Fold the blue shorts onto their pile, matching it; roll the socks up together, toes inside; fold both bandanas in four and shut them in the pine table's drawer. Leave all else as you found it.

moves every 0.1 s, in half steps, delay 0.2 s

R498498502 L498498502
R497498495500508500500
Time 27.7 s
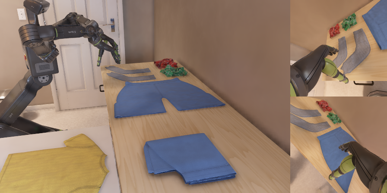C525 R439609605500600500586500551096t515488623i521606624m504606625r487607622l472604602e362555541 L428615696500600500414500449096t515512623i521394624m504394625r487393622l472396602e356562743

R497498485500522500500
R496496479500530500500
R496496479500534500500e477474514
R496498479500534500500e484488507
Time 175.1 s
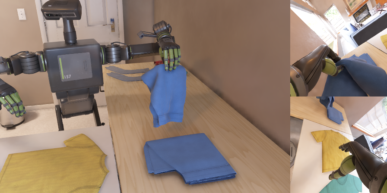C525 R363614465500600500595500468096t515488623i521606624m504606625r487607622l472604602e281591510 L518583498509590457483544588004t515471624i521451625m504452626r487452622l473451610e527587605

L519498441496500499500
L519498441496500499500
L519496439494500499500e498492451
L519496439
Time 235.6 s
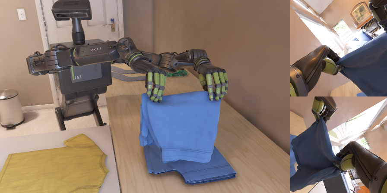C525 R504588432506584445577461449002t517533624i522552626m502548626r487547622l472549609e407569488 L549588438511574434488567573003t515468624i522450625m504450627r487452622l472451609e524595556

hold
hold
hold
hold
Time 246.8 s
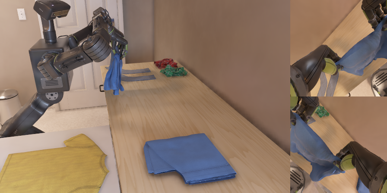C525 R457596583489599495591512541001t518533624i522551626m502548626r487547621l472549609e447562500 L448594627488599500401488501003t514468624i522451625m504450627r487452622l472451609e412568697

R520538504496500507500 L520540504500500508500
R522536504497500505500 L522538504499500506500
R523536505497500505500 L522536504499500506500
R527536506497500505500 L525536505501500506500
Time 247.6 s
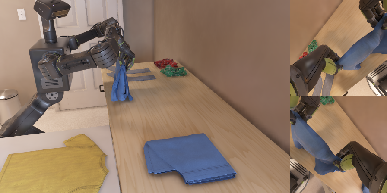C525 R466612584478597490589524539001t518533624i522551626m502548626r487547621l472549609e451571503 L456610628476597500403476500003t514468624i522451625m504450627r487452622l472451609e416577697

R533530507497500504500 L533530507501500504500
R535530507499500504500e507512514 L535530507501500504500
R538530506499500504500 L537532508499500504500e510514492
R537528508497500504500 L535532507499500504500
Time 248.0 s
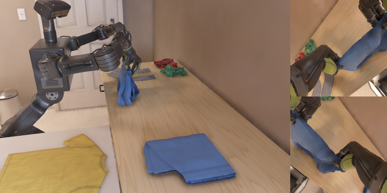C525 R474619586474596489588528539001t518533624i522551626m502548626r487547621l472549609e454575505 L464618630472596500404472500003t514468624i522451625m504450627r487452622l472451609e418581696

R535528507497500504500 L535530509499500504500
R535530507497500504500 L535530509501500504500
R537530508499500504500 L535528507501500504500e515524485
R535528507499502504500 L533528507499500504500
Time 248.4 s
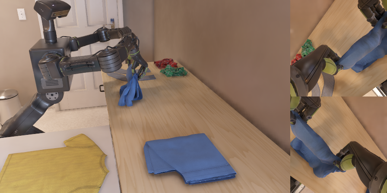C525 R482626588471595487587532539001t518533624i522551626m502548626r487547621l472549609e456578509 L472625632468595500405468500003t514468624i522451625m504450627r487452622l472451609e420584694

R535528507497502504500 L533528507499500504500
R533528507497500504500 L533528507
R533528507 L533528507501500504500
R534526505500500502500 L533528507
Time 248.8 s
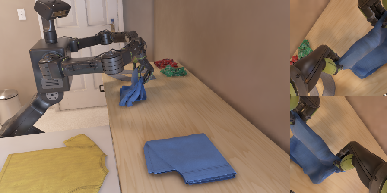C525 R490633590468594486586535538001t518533624i522551626m502548626r487547621l472549609e458582514 L480631633465594500406465501003t514468624i522451625m504450627r487452622l472451609e424589690

R534526505499500504500 L531526507499500504500
R533526507497500504500 L531526507499500504500
R531526508497500504500 L533526507501500504500
R533524507 L533526507
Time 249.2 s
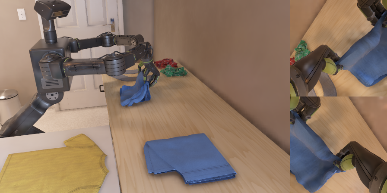C525 R497639591465593485585538538001t518533624i522551626m502548626r487547621l472549609e459586519 L488638635462592500408462501003t514468624i522451625m504450627r487452622l472451609e427592686

R534526505499500504500 L531526507500500502500
R533526507499500504500 L531526508499500504500
R533524509497500504500 L533524507501500504500
R533524507 L533524507501500504500
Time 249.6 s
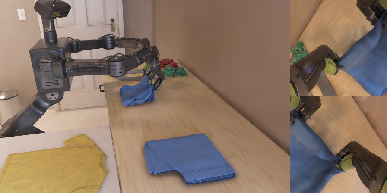C525 R505645593462591484583541537001t518533624i522551626m502548626r487547621l472549609e460589526 L495644636459591500409459501003t514468624i522451625m504450627r487452622l472451609e430595681

R535524507498500502500 L533526507
R536526505499500504500 L533524507500500502500
R531524507499500504500 L531522507502500502500
R518514504 L518512504502500502500
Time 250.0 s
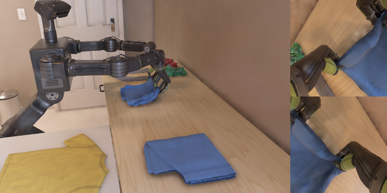C525 R514652595460590482582544537001t518533624i522551626m502548626r487547621l472549609e461594539 L504651638456590500410456501003t514468624i522451625m504450627r487452622l472451609e435598670

L504502501
R498496498
hold
hold
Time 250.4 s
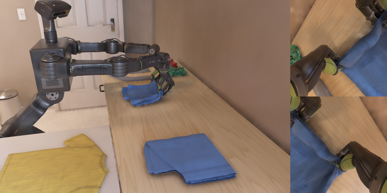C525 R517655596458589482581546537001t518533624i522551626m502548626r487547621l472549609e460595544 L508653639454589500411454500003t514468624i522451625m504450627r487452622l472451609e437598666

hold
hold
L498498502
R498498498 L495500503
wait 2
